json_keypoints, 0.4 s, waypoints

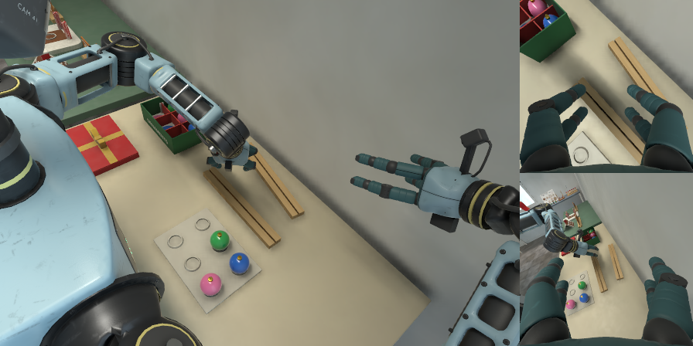R 521 -198 355, 14 88 -45, 91 -29 -30, 112, tips 19 -66 131, 19 66 131, -19 66 131, -19 -66 131. L 456 148 121, 35 37 -86, 73 -68 0, 55, tips 19 36 131, 19 -35 131, -19 -36 131, -19 36 131. Base. Camera 103 -323 743, 46 48 -75, 77 -63 7
{"right": {"points": [504.3, -303.2, 409.8, 460.7, -178.3, 374.9, 580.3, -216.9, 335.6], "thumb": [18.6, -65.9, 131.1], "index": [18.6, 65.7, 131.2], "middle": [-18.6, 65.7, 131.2], "ring": [-18.6, -65.7, 131.2]}, "left": {"points": [414.0, 102.7, 223.6, 483.5, 122.1, 120.7, 428.9, 173.2, 120.6], "thumb": [18.6, 35.5, 130.8], "index": [18.6, -35.4, 130.8], "middle": [-18.6, -35.6, 130.9], "ring": [-18.6, 35.7, 131.1]}, "base": [0.0, 0.0, 0.000]}

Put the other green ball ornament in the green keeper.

{"right": {"points": [504.1, -304.1, 409.7, 460.5, -179.1, 374.8, 580.1, -217.8, 335.5]}, "left": {"points": [292.1, -24.4, 219.7, 359.2, -6.3, 114.9, 303.4, 44.0, 114.8], "thumb": [18.6, 35.9, 130.8], "index": [18.6, -35.8, 130.9], "middle": [-18.6, -35.3, 131.0], "ring": [-18.6, 36.0, 131.1]}, "base": [-0.2, -0.1, 0.000]}
